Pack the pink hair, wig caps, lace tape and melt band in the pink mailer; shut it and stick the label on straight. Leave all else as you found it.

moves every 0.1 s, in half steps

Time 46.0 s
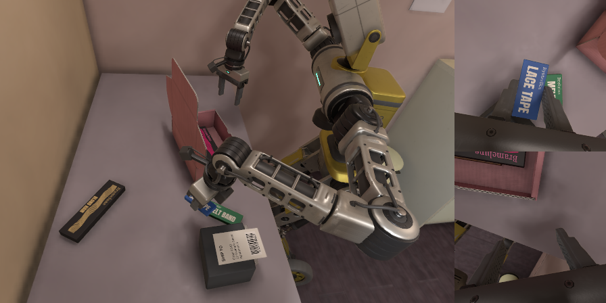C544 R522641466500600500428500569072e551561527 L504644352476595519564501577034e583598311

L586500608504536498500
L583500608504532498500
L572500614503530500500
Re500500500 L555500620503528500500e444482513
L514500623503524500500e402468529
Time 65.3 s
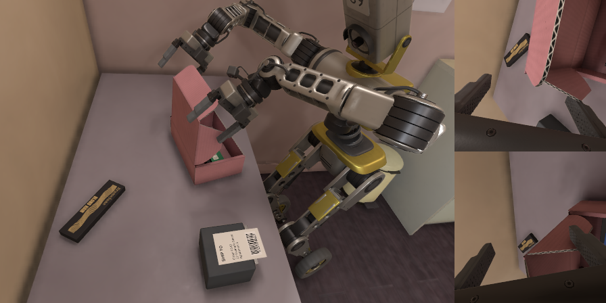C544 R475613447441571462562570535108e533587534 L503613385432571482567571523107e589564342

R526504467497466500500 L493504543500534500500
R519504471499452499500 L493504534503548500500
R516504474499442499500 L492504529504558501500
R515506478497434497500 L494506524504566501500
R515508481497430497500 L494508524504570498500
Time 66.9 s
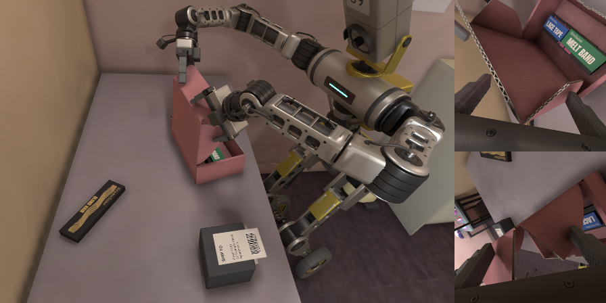C544 R485616437505571429505570571108e529590530 L502616399451571550556570457108e589584331

R544514508499454504500 L539514531499538504500
R556522511499452507500 L545520534497544506500
R560534518496452513500 L551532534493548510500
R562546525494450519492 L558544532489550517492e507532490
R556558531490452526500 L560556523487548526500e516536482
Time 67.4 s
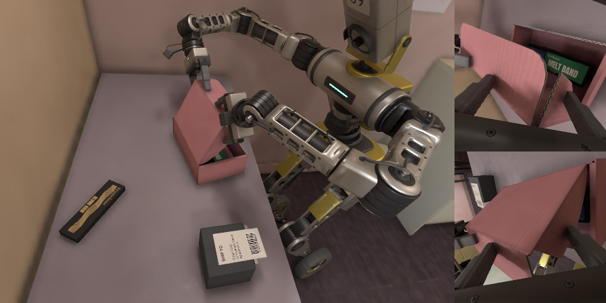C544 R499623441528570435468571563101e530593532 L515623407468571563528570435101e590592329

R548564537486456533495 L558562514484544532495e523540478
R531566534486460536500 L547564503484542534500e528536476
R514562532486462536500 L532560492484540534500
R488528524487470526500 L517542488488530527500
R461478515492486512500 L505518494
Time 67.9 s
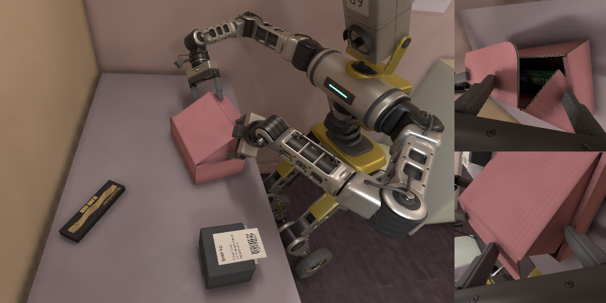C544 R505637450530570436430562535096e536598539 L525638408470570564482562424097e596602324

R435474502494496503500e471488470
R418510491497496503500 L501504499
R407550479497494506500 L511494502500494494500
R403568466497494506504 L529478508502486486500
R418562456496492507500 L553470517499482477500
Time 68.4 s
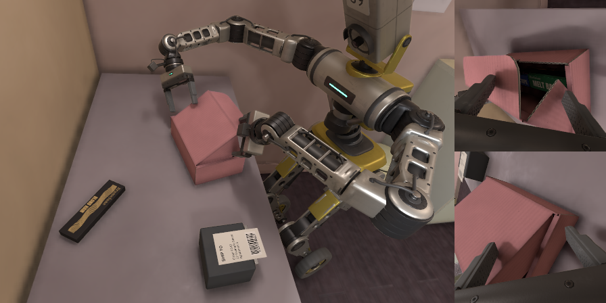C544 R481643445531569435425560528100e524599525 L530635408470572563490563423096e597600323

R446548449492490509500 L574478526493480472500
R484530441490492507500 L583492542486478465500
R515514432 L581504557477476457500e453430544
R534502431e494494489 L551512572466476452500e414420589
R540498436e496490493 L507516583457478449500e388432634
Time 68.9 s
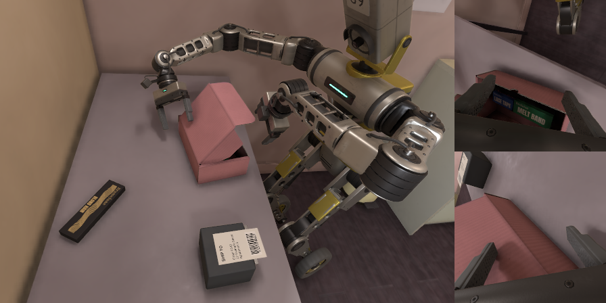C544 R481648429532567433422559521100e518602512 L547635423489591541527542413096e588584332

R534496455 L473518587456482453500e389458662
R523496475 L456514582460486460500e412480667
R514496491 L454510569466492469500e439498653
L459506549474496475500e462508626
L470502529485500484500
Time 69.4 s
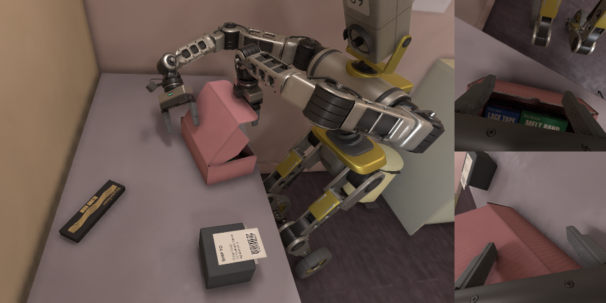C544 R486647424531567432422559522100e518601512 L537638440517598510543502410096e568579373

R503504500 L483502512494500492500
hold
hold
hold
R545500504 L520508499500500503500
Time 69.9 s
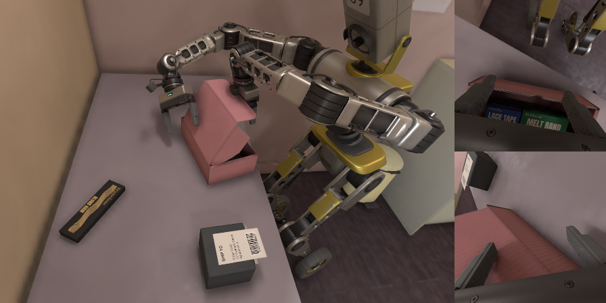C544 R486647424532566432422559522100e518601512 L536638441519598508543499410096e567580378

R582498509501496501500 L537516496499500504500
R567498508 L521526492497500509500
R527502503 L491534489496500513500
L471542484493500513500
L465540481493502510500e497508506
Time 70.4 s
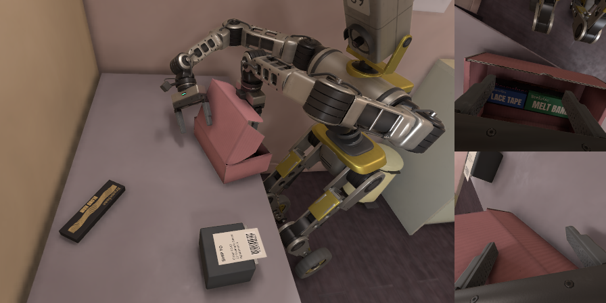C544 R496646425531567432422558522098e521600520 L537644439503600501544500410096e568577375

L464532480497502506500e496510504
L465526481500502500500
R514508502499492501500 L478520485
R519512504497488506500
R521516504496484510500 L500516497
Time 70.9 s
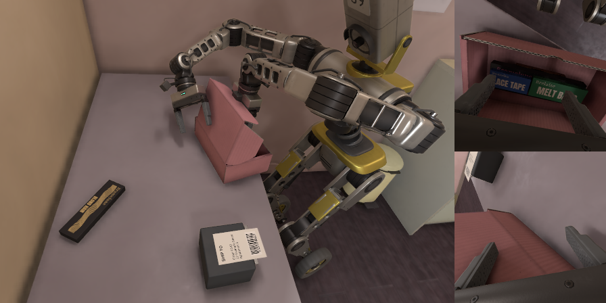C544 R496646425531567432421557521098e521600519 L531645436492600497543500410096e568575376

R521522501493480516500 L501514499
R521526498489474523500 L504510498508500483500
R521534495487466529500 L507506501
R518542492487462537500 L519494506
R520552494489458541500 L532480513
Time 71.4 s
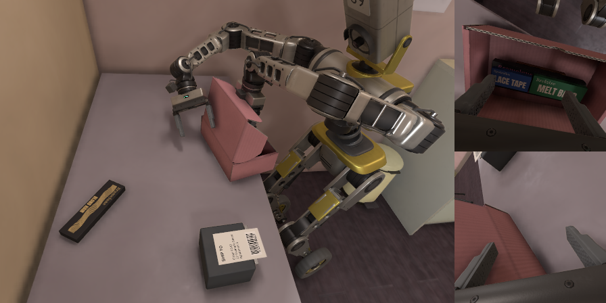C544 R498649423533566432409542496100e521603518 L535643438494600497543500410096e569574376

R511538491487466537500 L536458514
R503522491490476529500 L533440514e510474498
R501512496494486519500 L522456509
hold
hold
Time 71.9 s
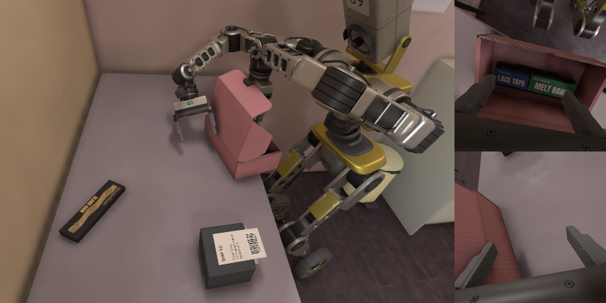C544 R499653421532567433405525480100e521605518 L540634440499600500543500410096e570570375

R500502500500500500500
hold
hold
hold
L499502501
hold
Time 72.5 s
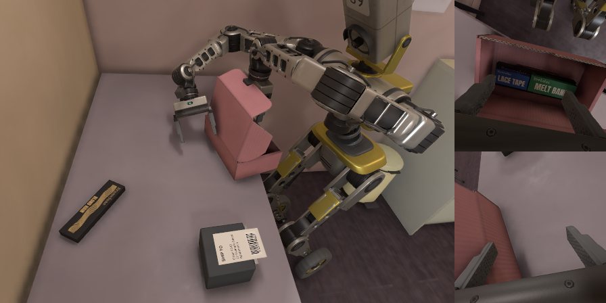C544 R499653421532567433405526480100e521606518 L540635440500600500543500410096e570570375

hold
hold
R492498503 L510494501
R485494508 L523488505
R476490511 L536482509500490500500
